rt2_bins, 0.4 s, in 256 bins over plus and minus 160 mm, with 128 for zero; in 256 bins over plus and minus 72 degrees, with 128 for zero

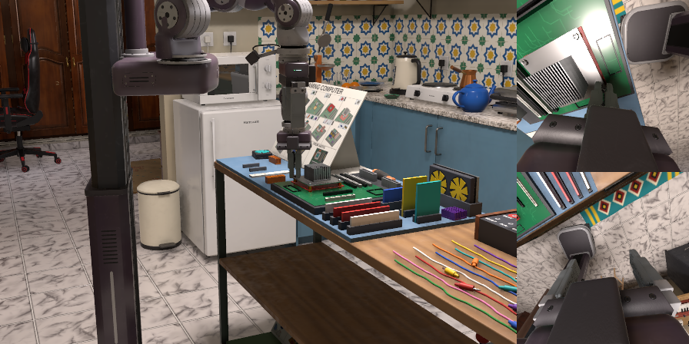R 293 -381 295, 0 0 -100, 0 -100 0, 94. L 374 31 67, 2 -3 -100, -95 30 -2, 8. Base. Camera 40 -1747 512, 12 96 -24, 99 -13 -1

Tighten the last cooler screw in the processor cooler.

0 127 128 128 128 128 128 0 128 128 128 129 128 48 255 128 128 128
